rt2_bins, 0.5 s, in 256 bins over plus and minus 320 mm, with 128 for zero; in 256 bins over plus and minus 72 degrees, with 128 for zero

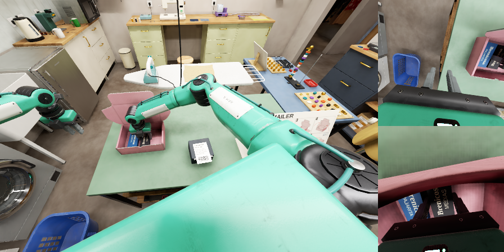R 628 30 18, 0 0 -100, -32 -95 0, 56. L 679 308 187, -1 1 -100, -31 -95 -1, 29. Base. Head -25 52. Camera 125 -31 686, 56 -27 -79, -43 -90 0

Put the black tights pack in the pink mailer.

0 128 128 128 128 128 128 90 128 128 128 128 128 128 187 128 128 128 128 128
